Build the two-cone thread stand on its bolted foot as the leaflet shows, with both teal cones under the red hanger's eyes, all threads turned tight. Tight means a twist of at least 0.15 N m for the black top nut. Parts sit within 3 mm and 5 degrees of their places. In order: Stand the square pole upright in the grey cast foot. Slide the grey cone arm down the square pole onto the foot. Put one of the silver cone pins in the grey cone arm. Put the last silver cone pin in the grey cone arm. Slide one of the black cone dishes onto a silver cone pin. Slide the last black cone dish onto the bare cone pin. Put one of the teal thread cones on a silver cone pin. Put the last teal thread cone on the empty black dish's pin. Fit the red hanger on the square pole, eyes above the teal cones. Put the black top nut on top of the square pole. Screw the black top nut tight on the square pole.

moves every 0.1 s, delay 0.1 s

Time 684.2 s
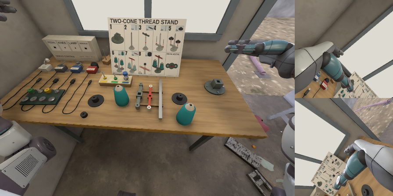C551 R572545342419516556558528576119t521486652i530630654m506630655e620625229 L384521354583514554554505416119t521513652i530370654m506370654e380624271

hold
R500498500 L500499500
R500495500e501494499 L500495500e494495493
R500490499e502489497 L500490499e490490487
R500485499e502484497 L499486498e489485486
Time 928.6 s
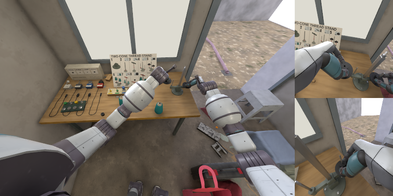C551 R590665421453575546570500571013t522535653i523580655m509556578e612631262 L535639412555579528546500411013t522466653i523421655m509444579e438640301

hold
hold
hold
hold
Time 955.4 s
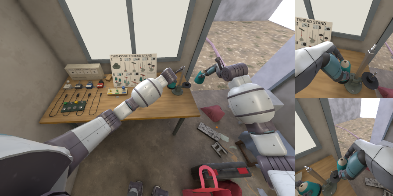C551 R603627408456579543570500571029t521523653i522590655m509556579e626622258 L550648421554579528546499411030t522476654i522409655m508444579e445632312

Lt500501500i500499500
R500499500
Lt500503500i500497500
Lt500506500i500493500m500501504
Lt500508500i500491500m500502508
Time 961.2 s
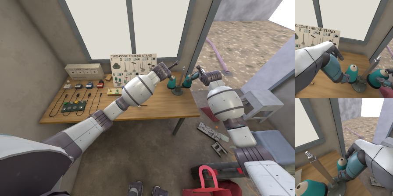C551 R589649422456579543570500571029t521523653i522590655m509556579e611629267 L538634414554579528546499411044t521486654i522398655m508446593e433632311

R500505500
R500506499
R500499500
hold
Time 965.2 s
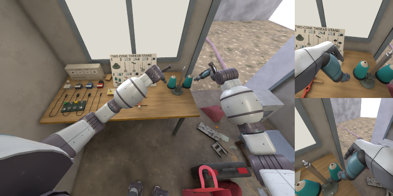C551 R599636412456579543570500571033t522521653i521594655m509554592e621626259 L524638409550583524542501409034t521479654i521405655m508446593e422633307

R469492490500506500500t500502500i501494500 L444514477497505508500t500497500i501505500e445493481
R454489485501508500500t500502500i500496500e478516501 L444514476497505508500t500497500i500504500e445490480
R444488483501510500500t500499500i500498500e472519503 L444514477497505507500e445487478
R439491481500511500500t500506499i500494499m500500499 L444514477497505507500t501494499i501506499m500500498e446484477
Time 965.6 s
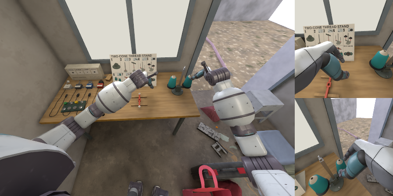C551 R585632407460578548576500565024t522527653i522587655m509554592e615630259 L500644399542589519536503407023t521473654i522413655m508446593e400630299

R437493481500511500500t500502500i500499500m499500501 L444514477497505508500t500498500i500501500m500499500e447481476
R437496481500511500500t500502500i500497500m499500500 L444514477498505508500t500499500e448477475
R437500480500511500500i500502500m500500501 L444515477497505508500m500500501e448474475
R436501480500511500500 L444513478497505507500e450470475
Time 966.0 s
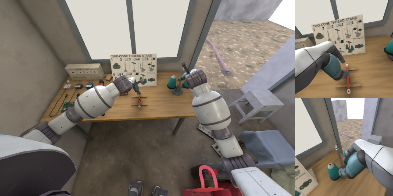C551 R560630399468578554586500552020t522529653i523585655m508554592e600639261 L477650388533593514529504404020t522470653i523414655m508445593e377623289

R436503481500511500500 L445513478497505507500e452467474
R436507481500511500500e461507512 L445514477498505508500e454463474
R438513481500511500500e466504512 L444515477498505508500
R441519482500511500500e460507507 L445514477497505508500
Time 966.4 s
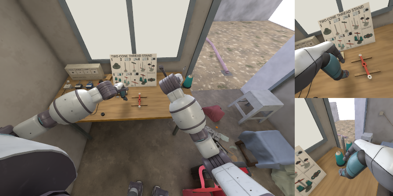C551 R534632391477577559593499537020t522530653i523586655m509554593e581645264 L453656378523597509521504402019t522470653i522414655m509446593e357609277

R442525482500511500500e452510500 L445514477497505507500
R444531483500510500500e452510495 L445514477498505507500
R447535484500509500500e454509492 L445513477498505507500
R451540485500509501500e457508490 L448513478497504507500
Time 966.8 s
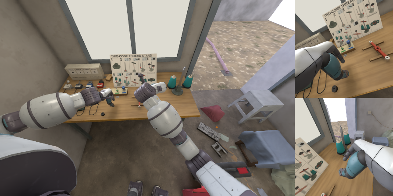C551 R511643384486576563597499523020t522530653i523587655m509554593e563649265 L430662368513599504514503401019t522470653i522414655m509446593e341588267

R454542487500508501500e468503496 L452512480498504507500
R459543489500507500500e480498504 L459510483498504506500
R465543489500506500500e491494513 L465509485498503505500
R471539491499505500500e497492517 L472507489498502504500
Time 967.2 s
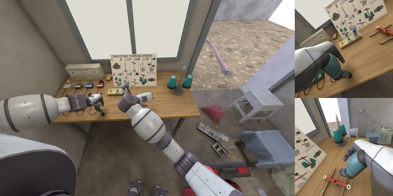C551 R493661378493576565599499511020t522530653i523587655m509554593e549650264 L410667360503600501507501400019t522470653i522414655m509446593e332567263

R477532493499504501500e499491519 L479506491499502503500
R482525495499503501500e499491516 L489503496
R488520496e500493513 L496501498
R493510498e501496508
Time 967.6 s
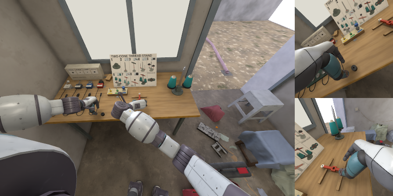C551 R483674375497576565600499505020t522530653i523587655m509554593e547647270 L403669357500600500505500400019t522470653i522414655m509446593e330556262

R498504499e501499503
Re500500501
hold
R500500500500500500500
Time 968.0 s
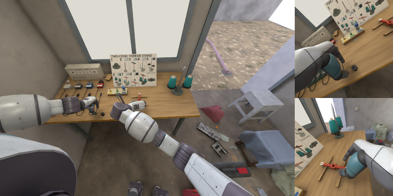C551 R482675375497576565600500506020t522530653i523587655m509554593e547645272 L402669356500600500505500400019t522470653i522414655m509446593e330556262

hold
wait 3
R500507512500501500500e502490515
R500513524e503481529
R500515530e502479532
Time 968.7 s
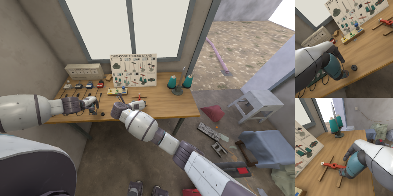C551 R482677378497576565600500505020t522530653i523587655m509554593e547644275 L403669357500600500505500400019t522470653i522414655m509446593e330556263

R500516525e500482527
R500512520499500501500e500484523
R499507514e500485519
R499504507e500491511
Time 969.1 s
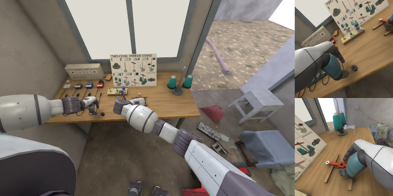C551 R482683388498576565600500504020t522530653i523587655m509554593e548636286 L403669356500600500505500400019t522470653i522414655m509446593e330556262

hold
R500500500
hold
Rt500501500i500499500
Rt500504500i500496500
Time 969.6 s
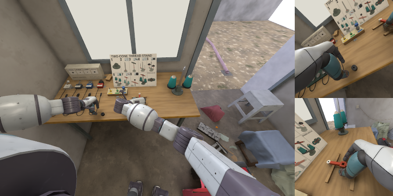C551 R482684389497576565600500504020t522530653i523587655m509554593e548634289 L403669357500600500505500400019t522470653i522414655m509446593e330556262

Rt500504500
Rt499504500i500496500
Rt500503500i501496500
Rt500503500i501496500
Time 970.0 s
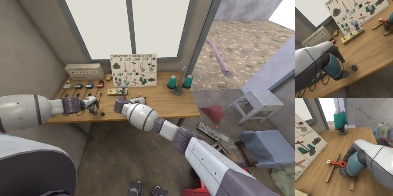C551 R482684389497576565600500504014t521534653i523582655m509554593e548634289 L403669357500600500505500400019t522470653i522414655m509446593e330556262

Rt500503500i500496500
Rt500504500i500496500
Rt500499500i500499500
Rt500504499i500496499m500500499
Rt501509497i502491497m500500496
